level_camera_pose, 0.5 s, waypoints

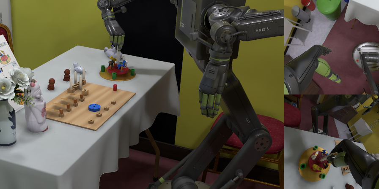R -80 753 2244, 1 100 -3, 58 -3 -82, 0, tips 18 39 124, 16 58 125, 6 45 62, -11 43 56, -22 42 51. L 263 606 1358, 38 83 42, 55 -56 62, 96, tips 15 12 123, 21 -106 124, 4 -106 125, -13 -107 122, -28 -104 102. Base. Camera 1635, 2 41 91, 100 -6 0
R480688811501600497558497418000t500500500i500500500m500500500r500500500l500500500 L566651590538583542555444562096t500500500i500500500m500500500r500500500l500500500 B500500500

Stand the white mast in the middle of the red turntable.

R480689811501600496557497418000t501528486i506471485m500499501
